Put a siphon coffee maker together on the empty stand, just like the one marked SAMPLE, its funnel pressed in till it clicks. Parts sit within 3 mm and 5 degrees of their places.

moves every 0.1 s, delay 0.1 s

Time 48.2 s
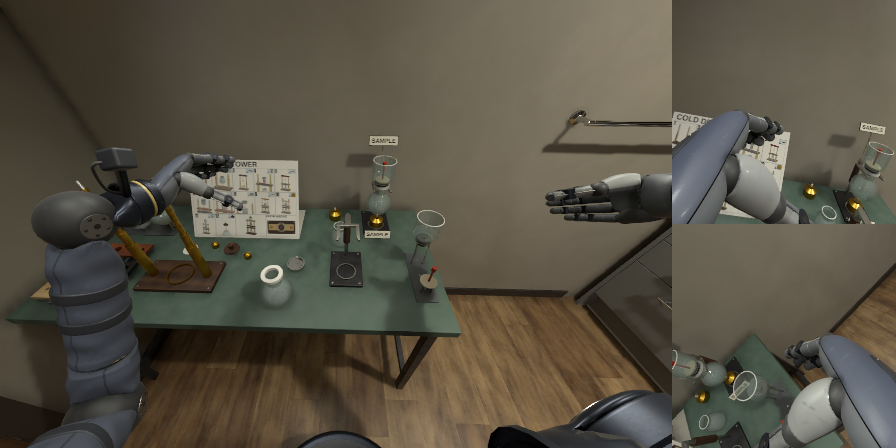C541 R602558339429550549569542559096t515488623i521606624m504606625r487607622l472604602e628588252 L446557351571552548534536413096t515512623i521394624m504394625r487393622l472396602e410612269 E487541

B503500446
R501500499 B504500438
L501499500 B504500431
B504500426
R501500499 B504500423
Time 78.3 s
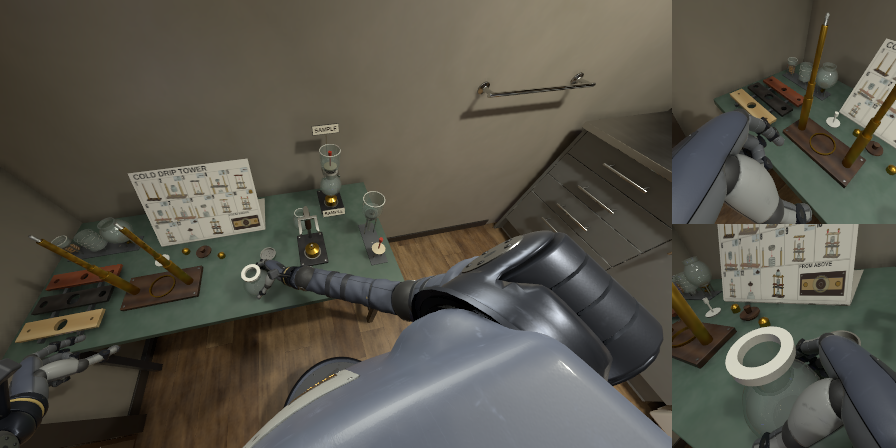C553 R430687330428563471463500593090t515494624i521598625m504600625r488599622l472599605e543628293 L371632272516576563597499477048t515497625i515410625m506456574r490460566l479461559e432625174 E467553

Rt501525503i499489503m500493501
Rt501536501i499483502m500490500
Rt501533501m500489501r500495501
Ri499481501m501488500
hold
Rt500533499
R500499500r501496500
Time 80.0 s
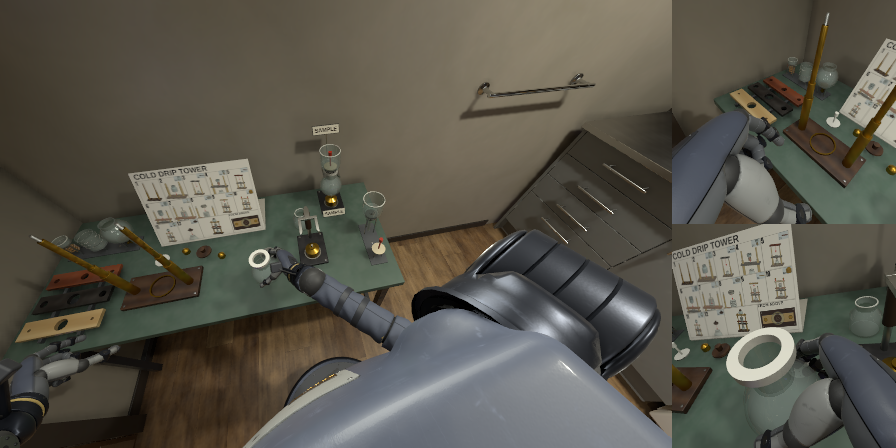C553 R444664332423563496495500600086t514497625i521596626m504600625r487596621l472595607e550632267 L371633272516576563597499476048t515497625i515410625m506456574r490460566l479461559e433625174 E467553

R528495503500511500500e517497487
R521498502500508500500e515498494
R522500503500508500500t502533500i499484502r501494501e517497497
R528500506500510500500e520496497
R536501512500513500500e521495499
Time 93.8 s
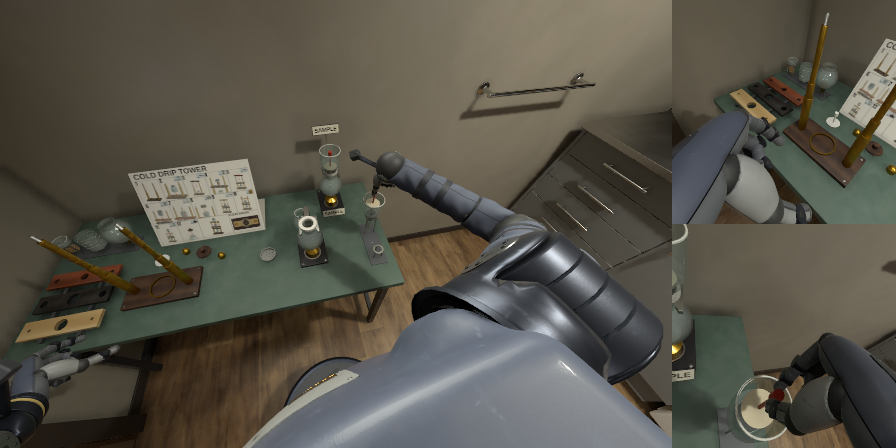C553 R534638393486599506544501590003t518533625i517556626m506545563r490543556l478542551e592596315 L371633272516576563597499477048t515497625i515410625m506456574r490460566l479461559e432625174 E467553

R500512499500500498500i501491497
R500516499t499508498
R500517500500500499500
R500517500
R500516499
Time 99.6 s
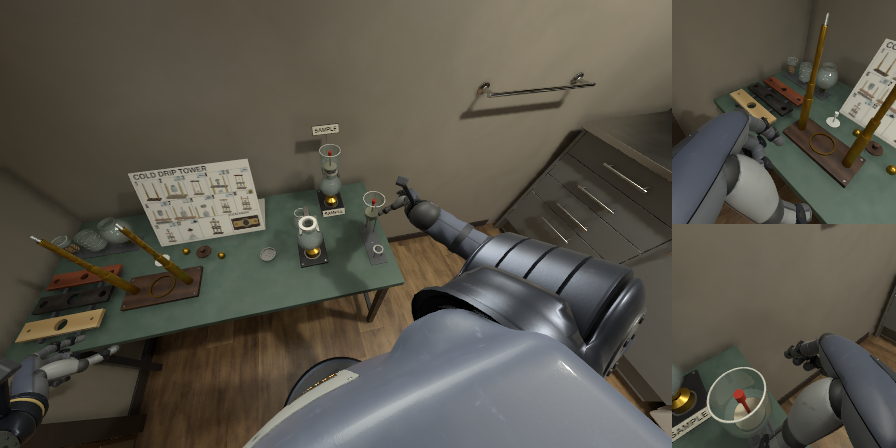C553 R546642381451576544567500574096t515488623i521606624m504606626r488606622l472602604e605602280 L371633272516576563597499477048t515497625i515410625m506456574r490460566l479461559e432625174 E467553

R492508507t500502501i500498501m500498500r500498500l500499500
R486513512m500498500l500499501
R481518516t500503501i500498501m500497500r500497500
R479519517t500505501i500497501r500499500
R481518516t500501500i500499500m500501500e479514514
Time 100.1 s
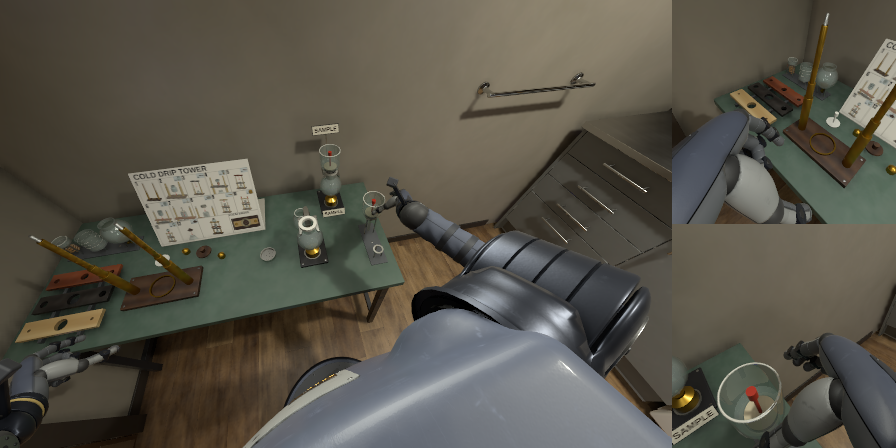C553 R541647386451576544567500574096t515490624i521604625m504604625r488604622l472603603e599608285 L371632272515576563597500477048t515497625i515410625m506456574r490460566l479461559e432625174 E467553

R486513512m500499500e485509511
R491509508m500499500e490506507
Ri500503499m500499500
Ri500504499
Ri500505498
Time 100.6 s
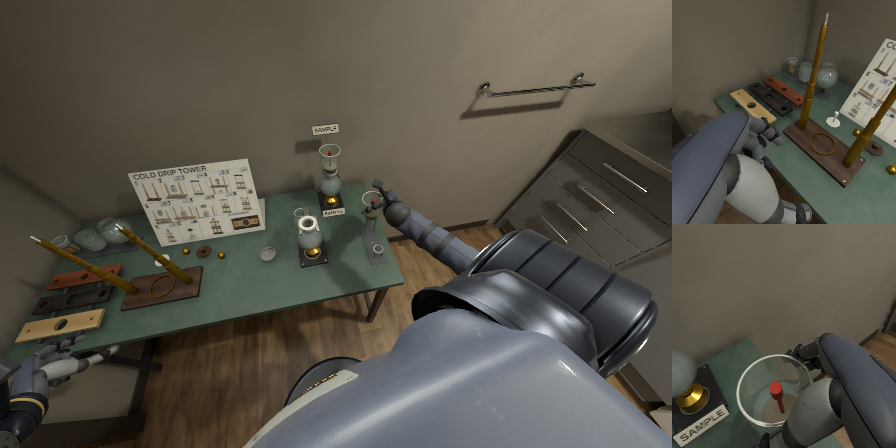C553 R534654392451576544567500574095t515491624i521599626m504603625r488604622l472603603e591613290 L371632272516576563597499477048t515497625i515410625m506456574r490460566l479461559e432625174 E467553

Rt500507501m500495500r500496500l500498501
hold
Rm500495500r500496500
R499500500t500504500m500495500r500496500
Rm500495500r500496500
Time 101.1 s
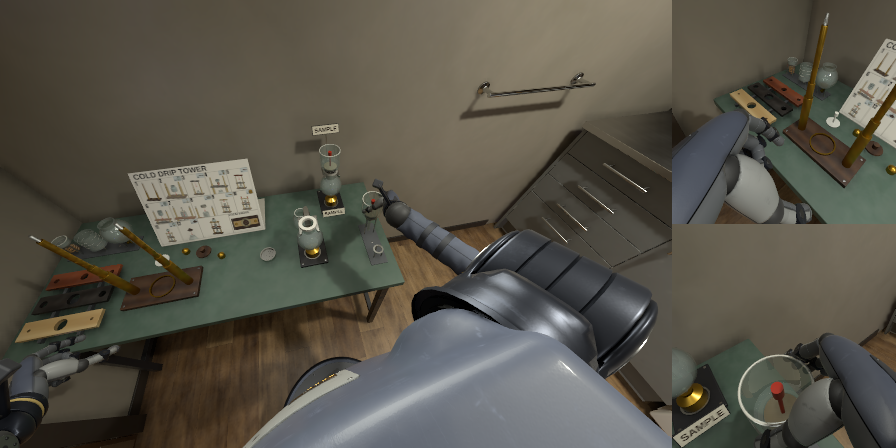C553 R534654392451576544567500574087t515498625i521601626m504598625r488600622l472601604e592613290 L371632272516576563597500477048t515497625i515410625m506456574r490460566l479461559e432625174 E467553

Rt500503500m500495500r500496500l500503498
Rt500503500m500495500r500496500
Rt500499500m500495500r500496500
Rt500499500i500503499m499500500r500498500l500502499
Rt500516501i500495502m500496500
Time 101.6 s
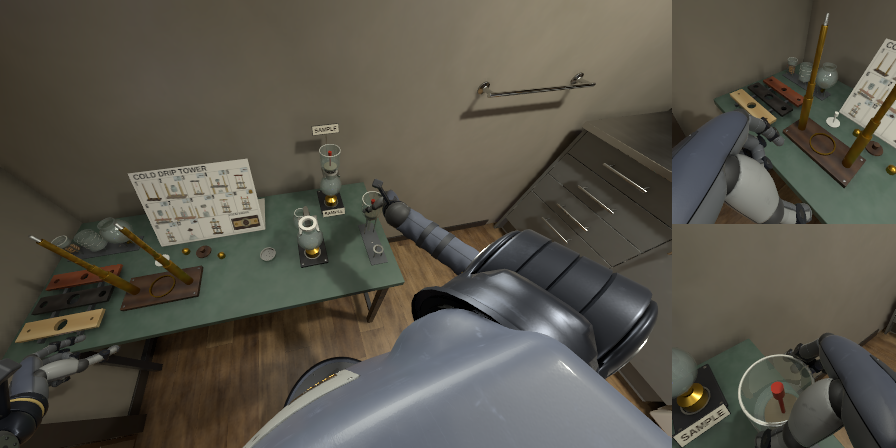C553 R534654392452576544567500574082t515499625i521601626m504592625r488593622l471604602e591613290 L371632272516576563597500477048t515497625i515410625m506456574r490460566l479461559e432625174 E467553

Rt502535498i500485503m500492499l501499501
R500500500t503547492i500477503m500487498
Rt502544492m500485498
Rm500483498r500499500
Rl500498501
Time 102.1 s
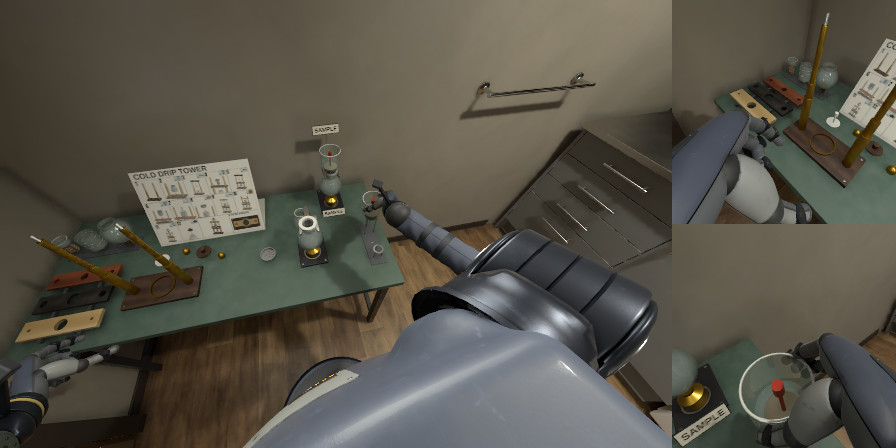C553 R534654392451576544567500574074t516505625i521596627m504593625r488593622l472603603e591613290 L371632272516576563597499477048t515497625i515410625m506456574r490460566l479461559e432625174 E467553

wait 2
R500492500
R500482500
R500467500
R501455500e513485510
R500447500e514481514
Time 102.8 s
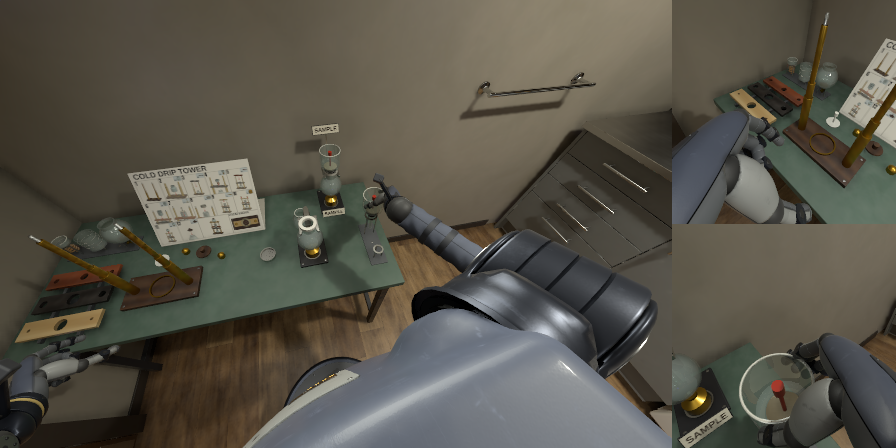C553 R534644392451576544567500574074t514505625i521595627m504593625r488592622l472601604e595609292 L371632271516576563597499477048t515497625i515410625m506456574r490460566l479461559e432625174 E467553

R499446499e512481516
R493451497500497500500e509483515
R486459494500494500500e507485514
R474469488500489501500e504488513
R463477482500484501500e502490513
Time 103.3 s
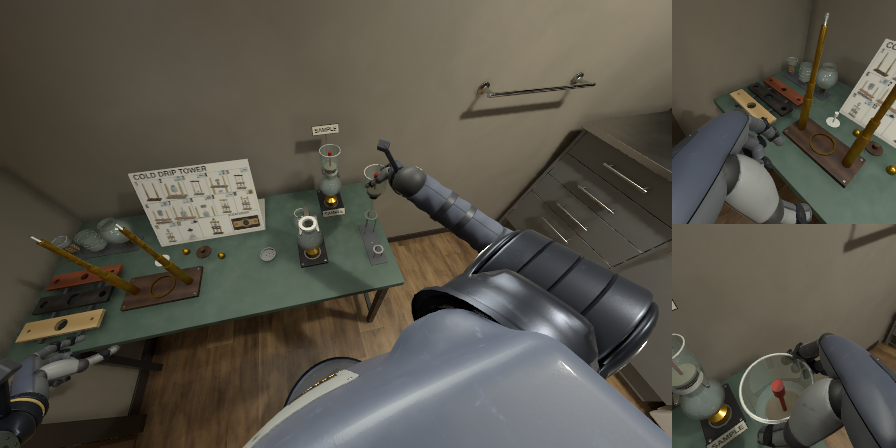C553 R530619390449576541562500578074t514505625i521595627m504593625r488592622l472601604e599601300 L371633272516576563597500477048t515497625i515410625m506456574r490460566l479461559e432625174 E467553

R457480480500481501500e499492514
R456481480500481501500e496493516
R456482479500481501500e493494517
R456482479500481501500e490495518
R455482479501480501500e486497520
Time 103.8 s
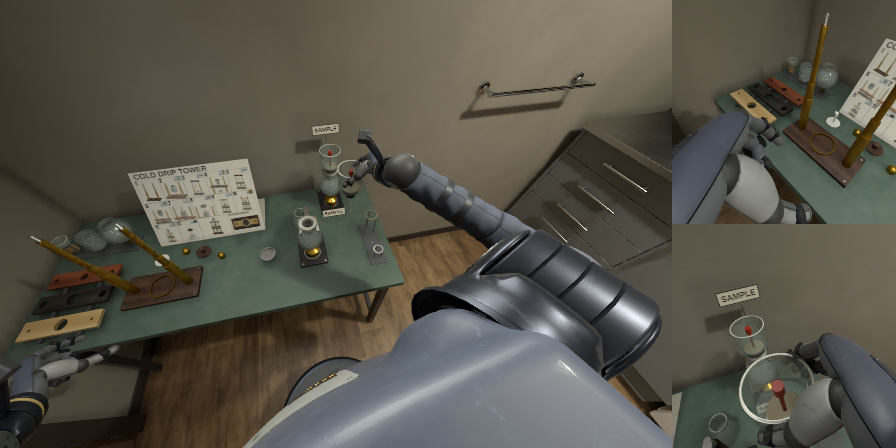C553 R506609378437575521532501595074t514505625i521595627m504593625r488592622l472601604e596597309 L371632272515576563597500477048t515497625i515410625m506456574r490460566l479461559e432624174 E467553

R455482480500480501500e482499521
R456482480500481501500e479501521
R458483481500482501500e477502520
R465489484500485501500t504543492i499483502m501482499l500501499e479503516
R474495489500489501500
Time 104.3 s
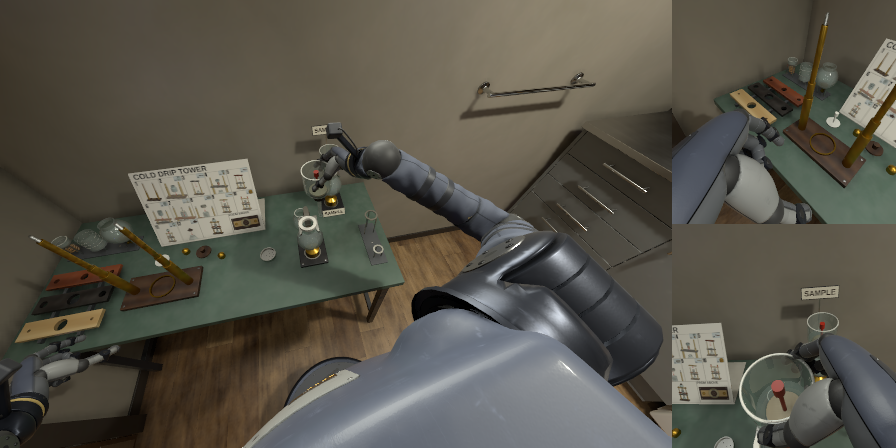C553 R484600368433574500501501600074t514505625i521595627m504593625r488592622l472601604e587597318 L371633272515576563597499477048t515497625i515410625m506456574r490460566l479461559e432625174 E467553

R485504493500494501500
R494509497500497501500l500498502
R499507499l500491505
hold
R500500500l500501500
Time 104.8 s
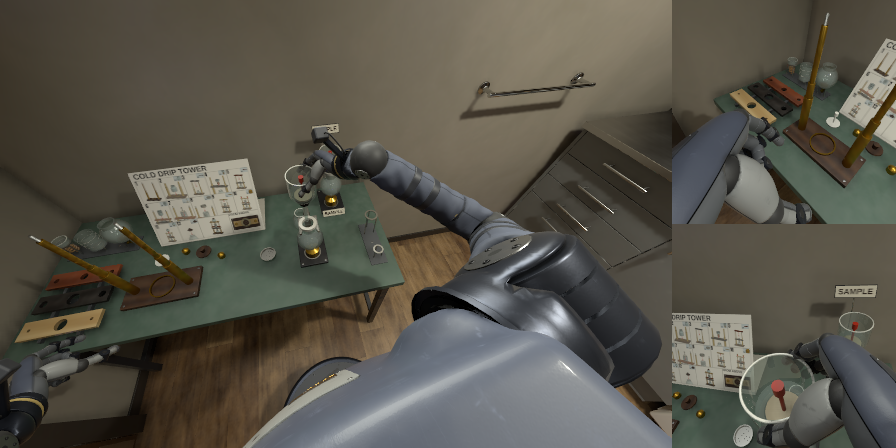C553 R477602364433574492489501599074t515505625i520596627m504593625r488592622l472599605e583599320 L371632272516576563597499477048t515497625i515410625m506456574r490460566l479461559e432625174 E467553

Rl500498501
R500501500
R500507499500500499500
R500516499l500497501
R500526500
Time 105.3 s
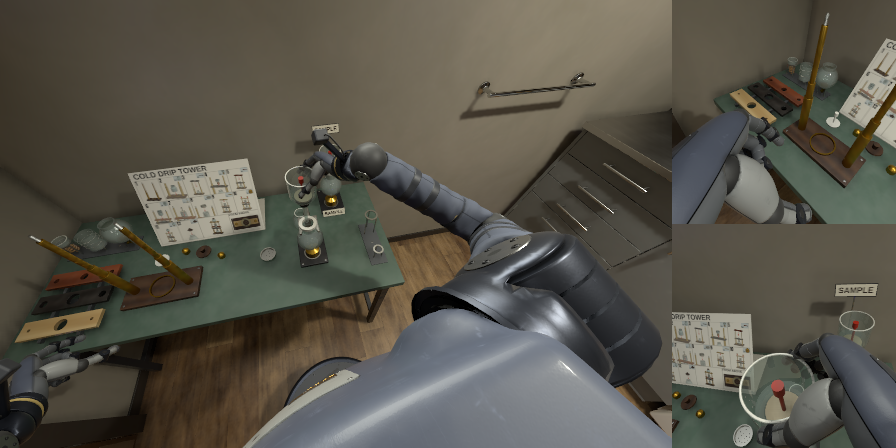C553 R477603364433574492490501599074t515505625i520596627m504593625r488592622l472593608e583600319 L371632272516576563597499477048t515497625i515410625m506456574r490460566l479461559e432625174 E467553

R500534500
R500536500l500502499
R500534500
R500527500
R500520499
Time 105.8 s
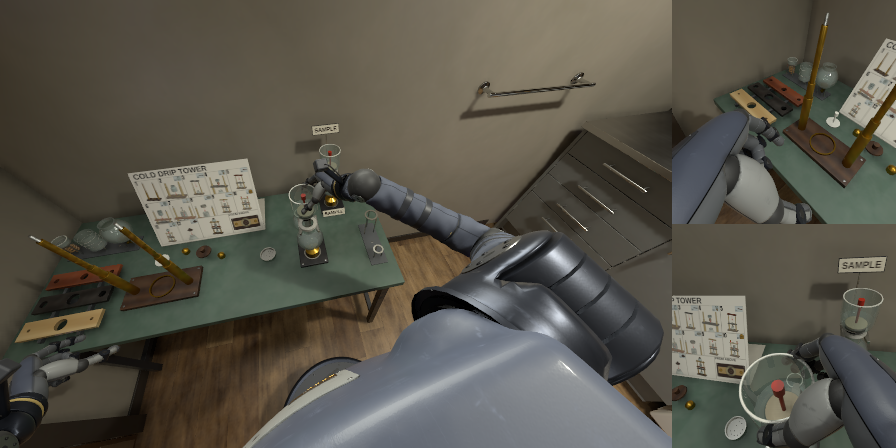C553 R476622364433574492489501599074t515505625i520596627m504593625r488592622l472593608e584606311 L371632272516576563597499477048t515497625i515410625m506456574r490460566l479461559e432625174 E467553

R500515499
R501512500
hold
R500501499
Re500497503
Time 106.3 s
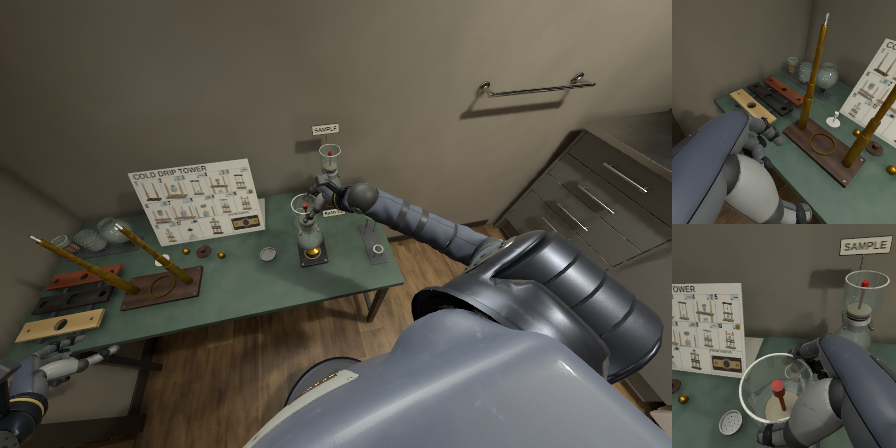C553 R477629364433574492489501599074t515505625i520596627m504593625r488592622l472593607e584608309 L371632272516576563597499477048t515497625i515410625m506456574r490460566l479461559e432625174 E467553

hold
hold
hold
R501502500
R500504500
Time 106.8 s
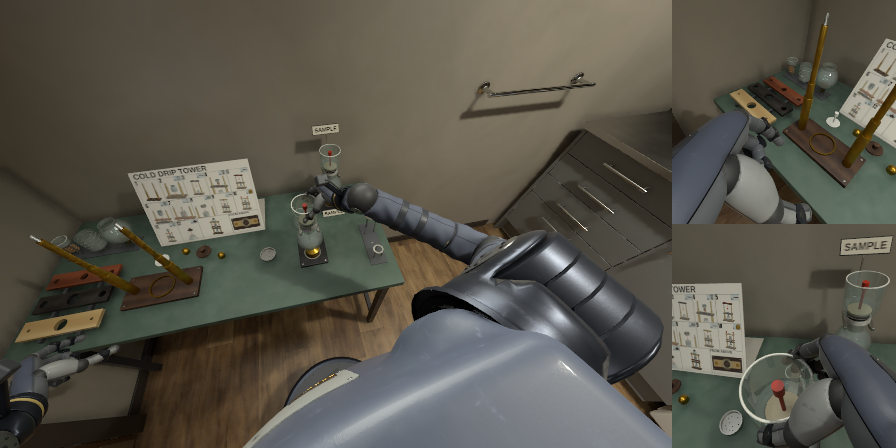C553 R476629364433574492489501599074t515505625i520596627m504593625r488592622l472593607e584607310 L371632272516576563597499477048t515497625i515410625m506456574r490460566l479461559e432625174 E467553

R500505500
R500505500
R500507500
R500509500499500499500
R500511499
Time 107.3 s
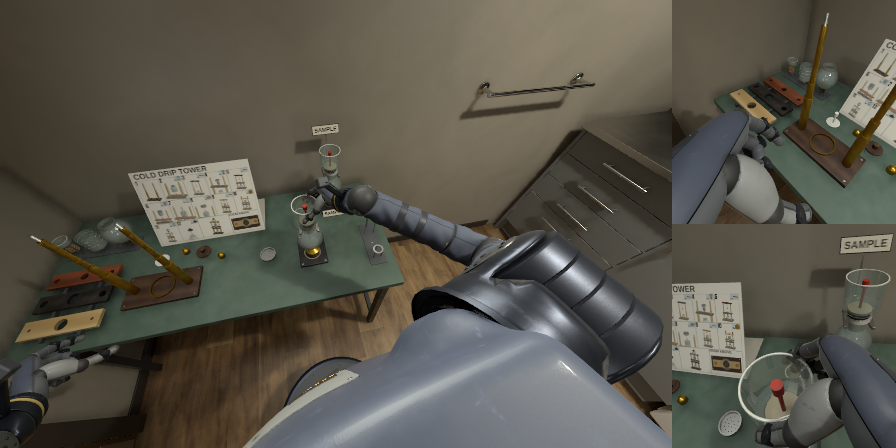C553 R476630365433574493489500599074t517505625i521596627m504592625r488592622l472593607e584608310 L371632272515576563597500477048t515497625i515410625m506456574r490460566l479461559e432625175 E467553

R500513499
R500515499
R500517499t500544491i499481502m499486499
R500518499
R499500502500500500500
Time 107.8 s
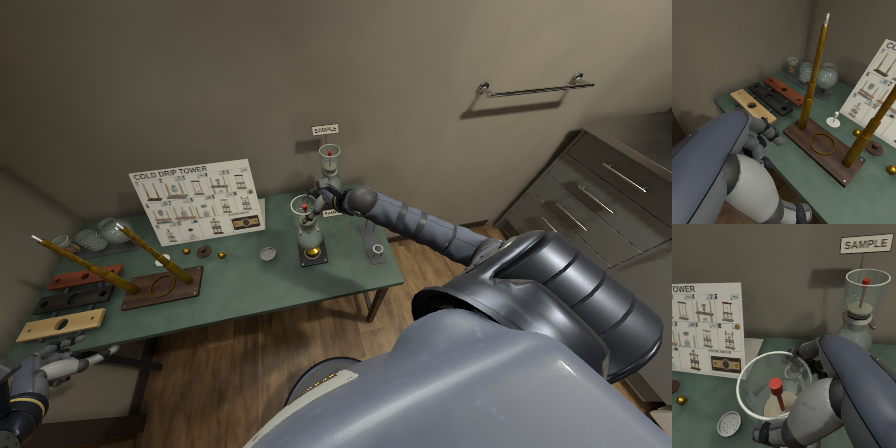C553 R476631365433574493489499599074t520505625i522596627m505592625r488592622l472593607e584608310 L371632272515576563597500477048t515497625i515410625m506456574r490460566l479461559e432625175 E467553

hold
hold
hold
hold
hold
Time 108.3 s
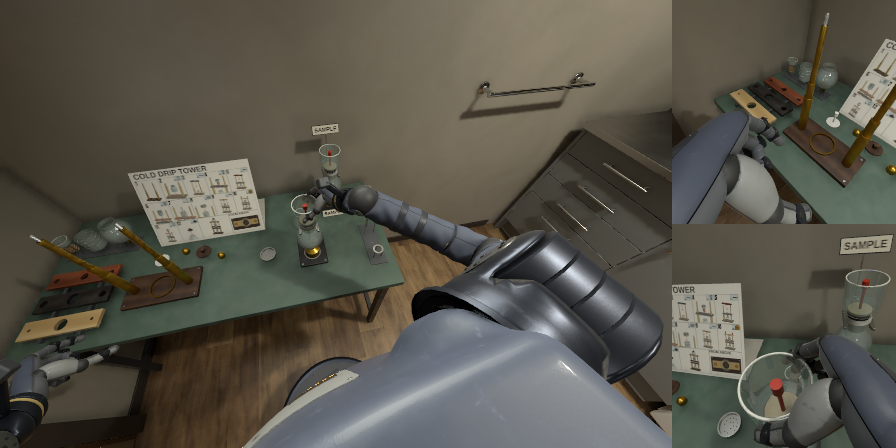C553 R476631365433574493489499599074t518505625i520596627m504592625r488592622l472593607e584608309 L371632272515576563597500477048t515497625i515410625m506456574r490460566l479461559e432625175 E467553

R499496500
R499492500
R499492500500500500500
Rt504544491
hold
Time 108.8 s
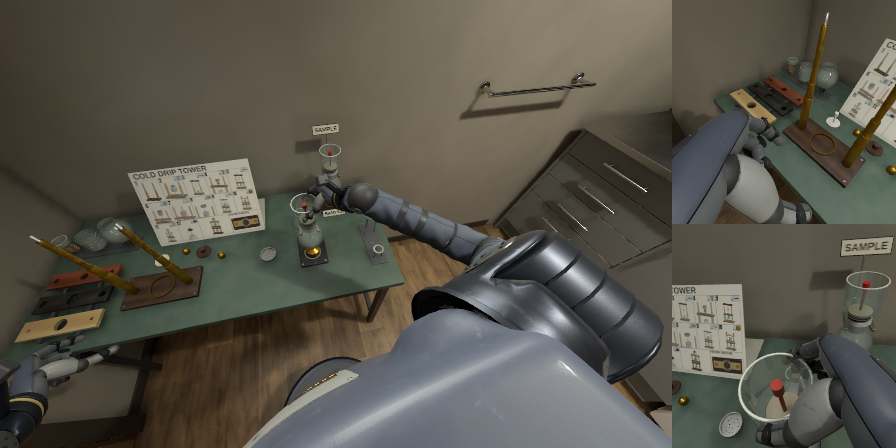C553 R476629365433574492489500599074t516505625i520596627m503593625r488592622l472593607e584607310 L371632272516576563597499477048t515497625i515410625m506456574r490460566l479461559e432625174 E467553

hold
hold
R501501500
R502502500500500501500
R502503501
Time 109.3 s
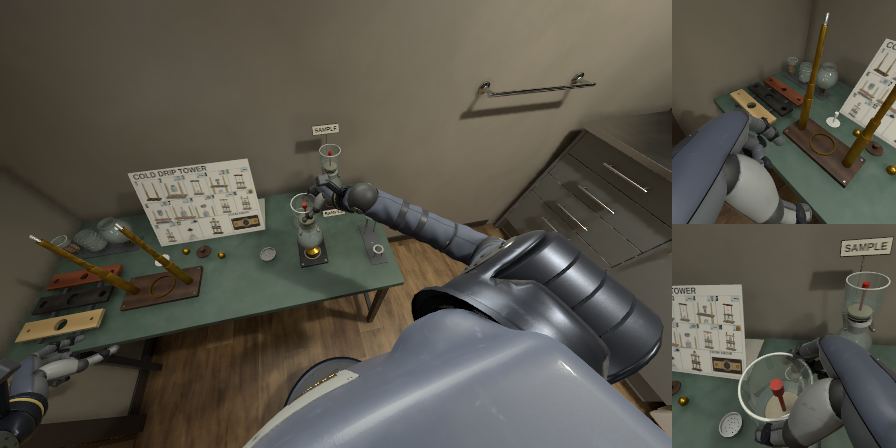C553 R477629365433574493489500599074t517505625i520596627m503593625r488592622l472593607e584607310 L371632272516576563597499477048t515497625i515410625m506456574r490460566l479461559e432625174 E467553

R502503501500500501500t503534495i500486502m500489499
R501502500t501512500i500495501m500496500
Rt500499500i500501500m500501500r500501500l500501500
Rt500498500i500502500m500502500r500503500
Rt500498500i500502499m500504500r500504500l500502499
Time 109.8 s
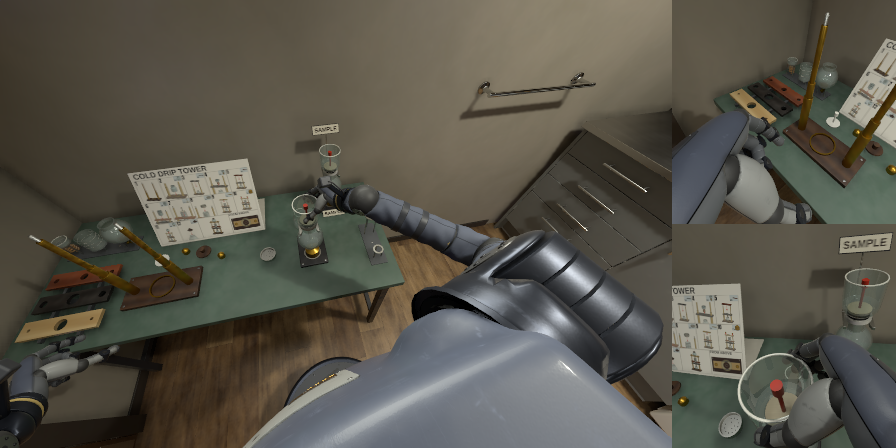C553 R477630365432573493489500599080t517502625i520599626m503594625r488593622l472595607e585608309 L371632271516576563597499477048t515497625i515410625m506456574r490460566l479461559e432625174 E467553

Rt500498500i500501500m500505500r500505500l500504498
Rt499492500i501504499m500506500r500507500l500508496
Rt499491499i501508498m501504500l500507497
Rt498494499i501508497l500506497
Rt499499500i501504499l500502499
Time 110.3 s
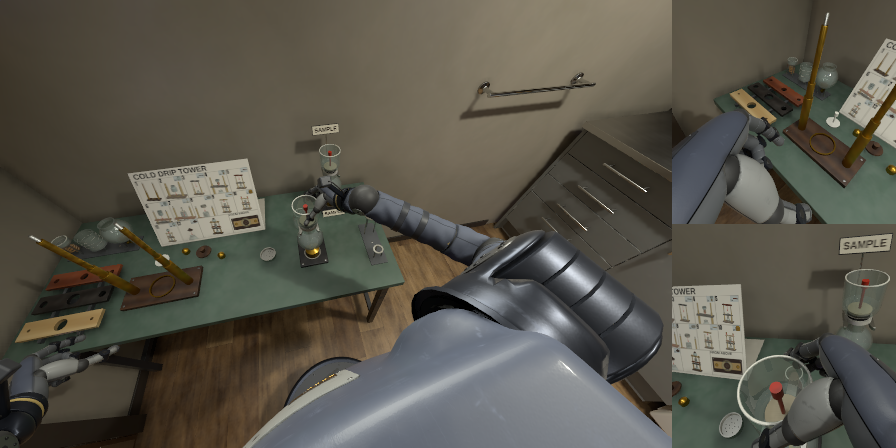C553 R477630365432573493489500599094t516492624i521603625m504600625r488601622l472600605e585608309 L371632272516576563597499477048t515497625i515410625m506456574r490460566l479461559e432625174 E467553

R501500500i500501500
R507498501i500499500
R515496502t500498499i500499500m500503500r500503500l500502499
R526493503
R535491503t500495498i500505498m500505500r500505500l500503498
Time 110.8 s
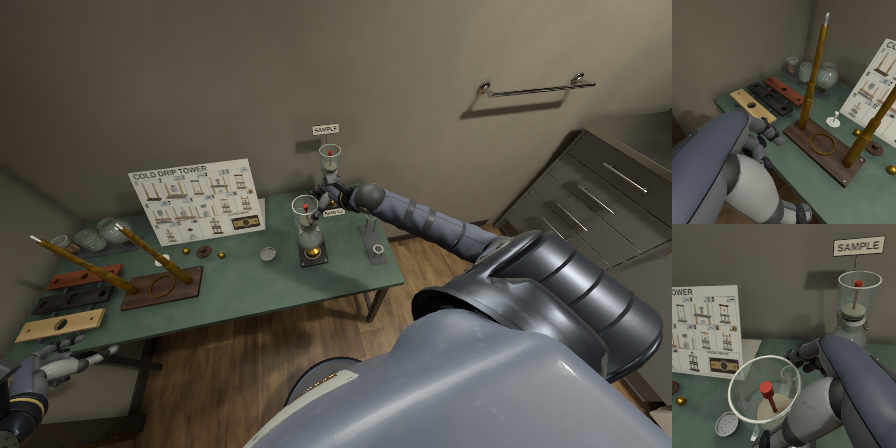C553 R483629366432573493489500599095t515491624i521600626m504602625r488603622l472602603e591603308 L371632272516576563597499477048t515497625i515410625m506456574r490460566l479461559e432625174 E467553

R543494504i500506498m500504500
R546500505499500500500t500498500e539456494
R541508505t500499500e531461494
R532515504t500503501i500501500m500497500r500497500l499501500e520474493
R522516503t500503501m500497500
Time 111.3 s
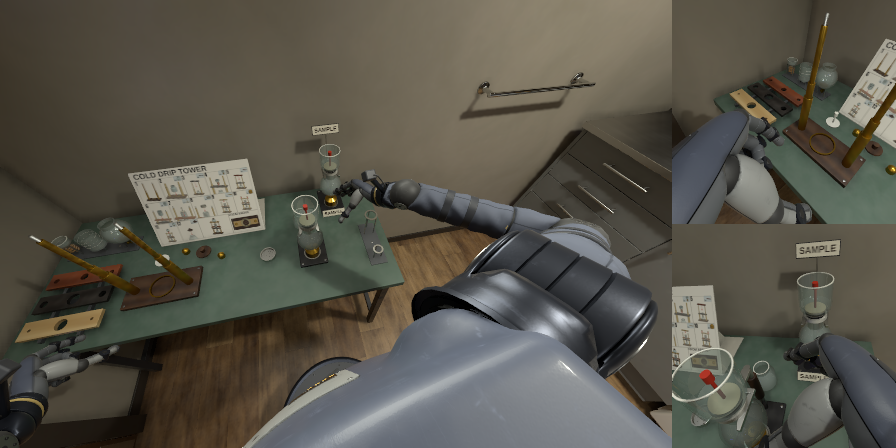C553 R503629368432573492489501599096t515488623i521603625m504606625r488607622l473602604e606587306 L371632272516576563597500476048t515497625i515410625m506456574r490460566l479461559e432624174 E467553

R514511501
R507506500
R502502500
hold
hold
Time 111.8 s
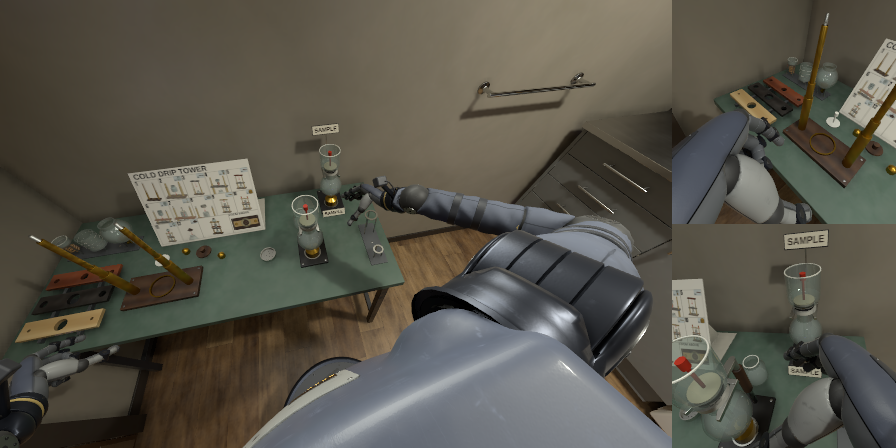C553 R509633368432573492489501599096t515491624i521603625m504603625r488604622l472603603e609582304 L371632272516576563597500477048t515497625i515410625m506456574r490460566l479461559e432625174 E467553

hold
hold
hold
hold
hold
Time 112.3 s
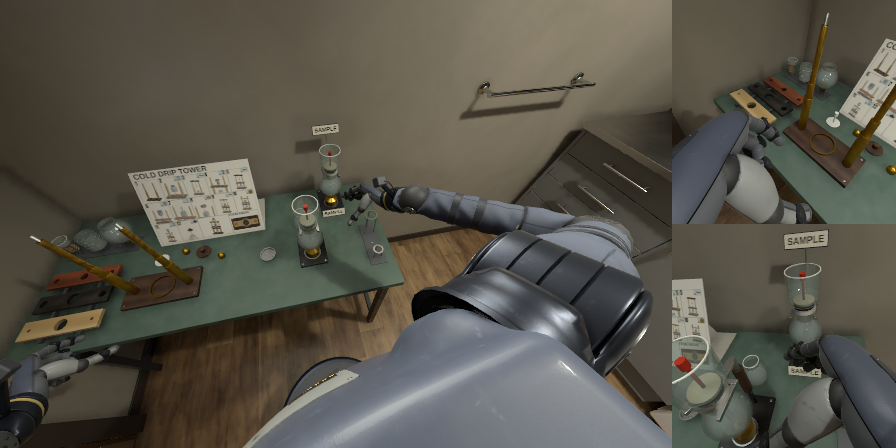C553 R509633368432573492489501599096t515491624i521603625m504603625r488604622l472603603e609582304 L371632272516576563597499477048t515497625i515410625m506456574r490460566l479461559e432625174 E467553

done
